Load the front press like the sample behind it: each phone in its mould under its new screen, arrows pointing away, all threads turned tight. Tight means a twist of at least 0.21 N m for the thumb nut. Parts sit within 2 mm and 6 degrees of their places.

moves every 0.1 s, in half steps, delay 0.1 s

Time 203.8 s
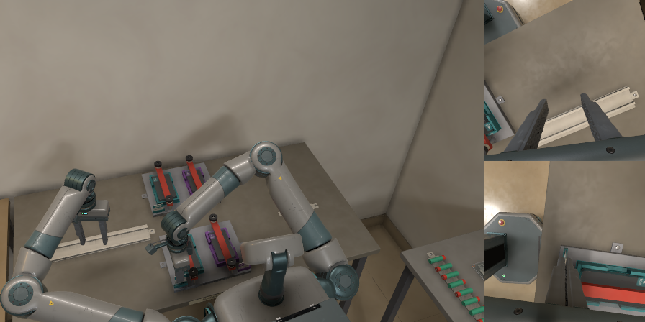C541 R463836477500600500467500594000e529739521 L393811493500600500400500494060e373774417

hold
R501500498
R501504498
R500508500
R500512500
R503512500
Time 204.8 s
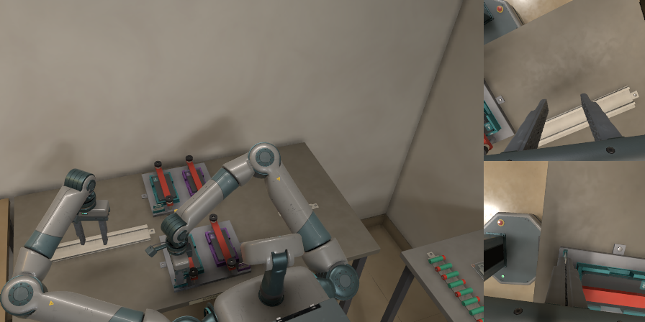C541 R463839477500600500467500594000e528740522 L393811493500600500400500494060e373774417

R503512500
hold
R501504498
hold
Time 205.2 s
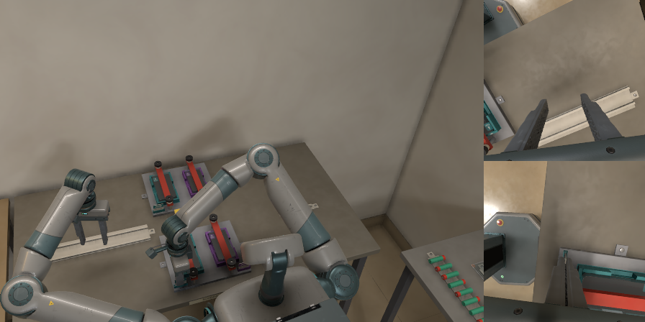C541 R463841477500600500467500594000e528742522 L393811493500600500400500494060e373774417

R501500498
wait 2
R503498500500500500525
R503496500
R503494500
R503490500
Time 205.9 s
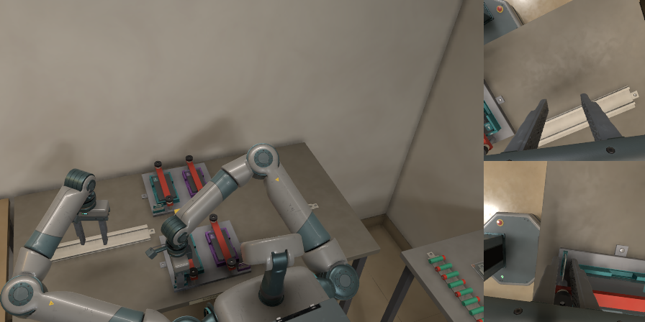C541 R463841477500600500467500594026e527742522 L393811493500600500400500494060e373774417

R503476500
R504458501e513484495
R517438510e532472500
R534424521e554466511
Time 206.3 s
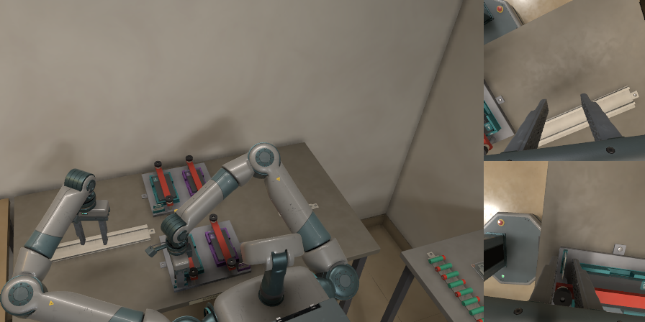C541 R463838477500600500467500594026e529740522 L393811493500600500400500494060e373774417

R559420541e579466526
R580428556e599472540
R596440568e614480546
R603448573e620488548
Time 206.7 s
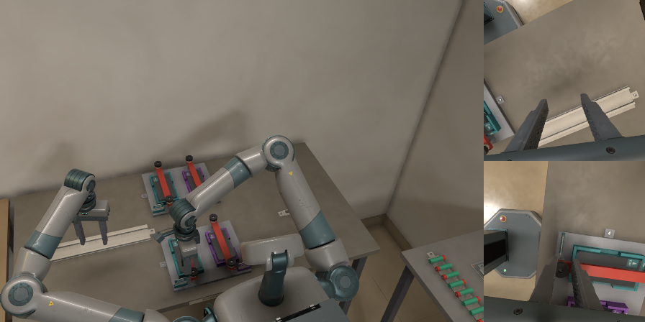C541 R470826483500600500467500594026e541734525 L393811493500600500400500494060e373774417

R606456575e624496546
R607462578e627502543
R608468579e629508539
R610472580e629512535
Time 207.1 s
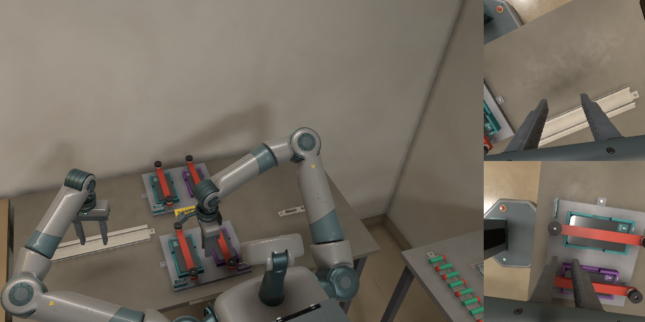C541 R487818495499600500467500594026e562732533 L393811493500600500400500494060e373774417

R611476578e631518529
R611478578e630524523
R611480578e629528518
R612480581e628532512
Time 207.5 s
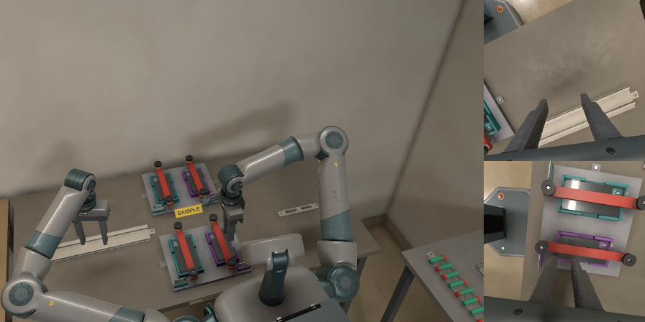C541 R505814509499600500467500594026e584735538 L393811493500600500400500494060e373774417

R612484581e627538507
R612486581e624542502
R613486580e620544496
R611488578e616546491
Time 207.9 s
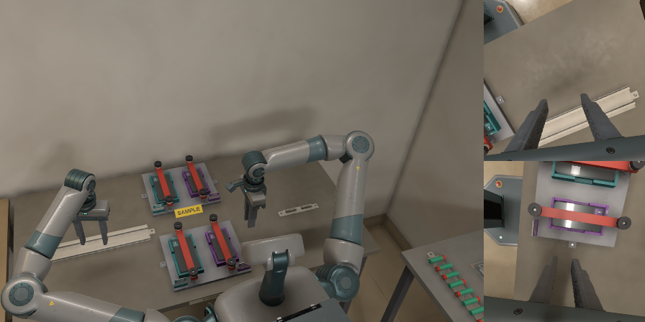C541 R523811523499600500467500594026e607741540 L393811493500600500400500494060e373774416

R611490578e610548487
R612492581e605552483
R612492581e597552480
R610494580e590552480
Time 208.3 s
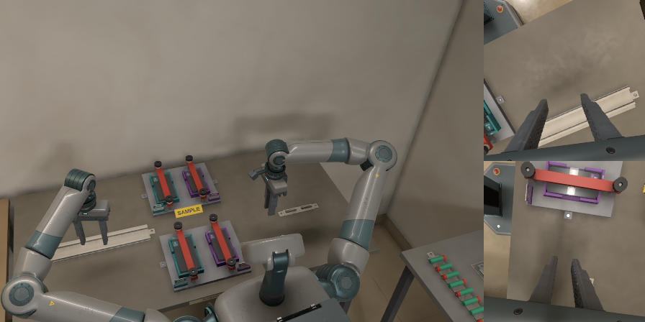C541 R541810536499600500467500594026e626749538 L393811493500600500400500494060e373774416

R600498570e575546480
R585500560e559538483
R562504544
R543504530
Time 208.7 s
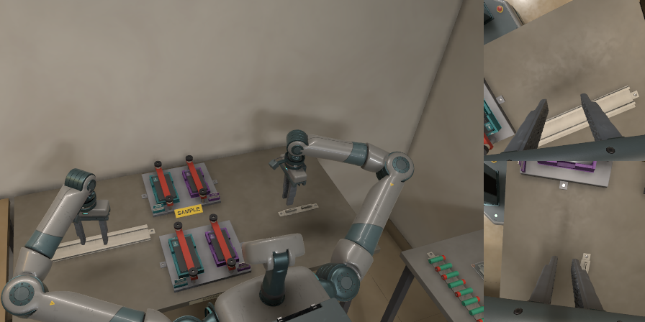C541 R558809548499600499467500594026e641757534 L393810493500600500400500494060e373774416

R524504514
hold
hold
hold
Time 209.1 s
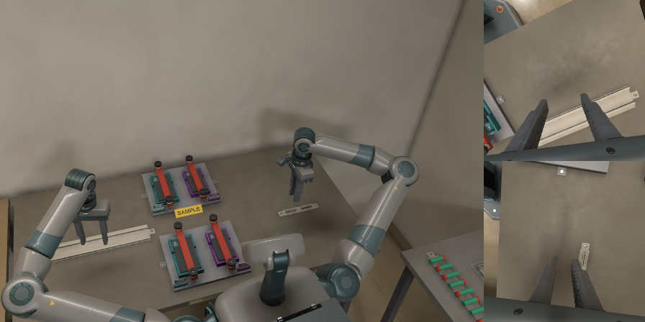C541 R563810552500600500467500594026e644760533 L393810493500600500400500494060e373774416

hold
hold
hold
R498498499
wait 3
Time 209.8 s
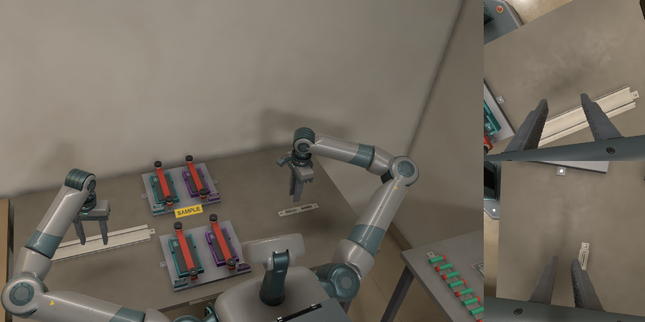C541 R563810553500600500467500594026e644759533 L393810493500600500400500494060e373774417

hold
hold
hold
hold
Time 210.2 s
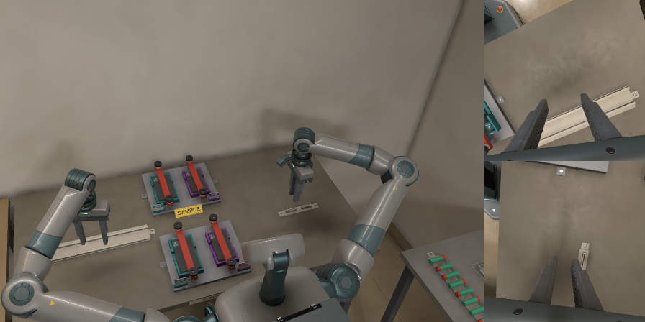C541 R563810553500600500467500594026e644759533 L393810493500600500400500494060e373774417

hold
hold
hold
hold
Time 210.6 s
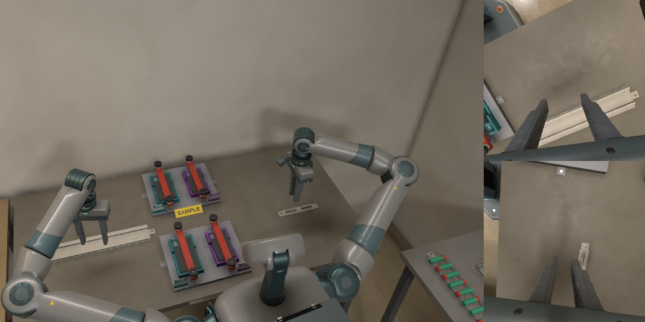C541 R563810553500600500467500594026e644759533 L393810493500600500400500494060e373774417

done
